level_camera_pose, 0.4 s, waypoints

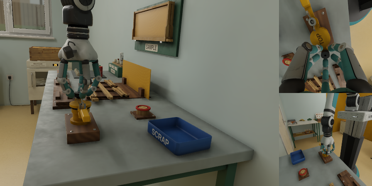R -168 154 602, 0 100 0, -62 0 78, 35, tips 0 -26 146, 24 -8 146, 15 20 146, -15 21 147, -25 -8 146. Base. Camera 257, 1 24 97, 100 -6 0
R458538400500600500438500578035t500500500i500500500m500500500r500500500l500500500 B500500500

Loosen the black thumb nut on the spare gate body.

R458538400500600499520501598035t500499500r500501500
